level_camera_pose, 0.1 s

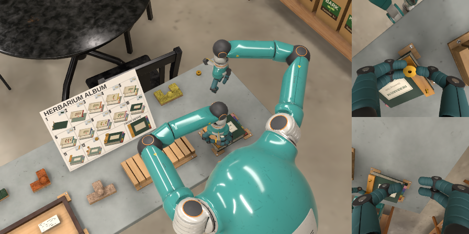R 146 1467 1139, 1 100 0, 53 0 85, 30, tips 0 -24 129, 12 23 130, -12 23 130. L 132 1576 916, 3 100 -2, -100 3 7, 16, tips 0 18 129, 12 -14 130, -12 -16 131. Base. Camera 1620, -2 83 56, 100 3 0
R537867535501600500553500585030t500500500i500500500m500500500 L533894479503600498400503507016t500500500i500500500m500500500 B500500500

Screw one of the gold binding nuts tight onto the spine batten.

Rt500500499i500499500m500499500 L533894479502600498414503551002t500495498i500504499m500504498
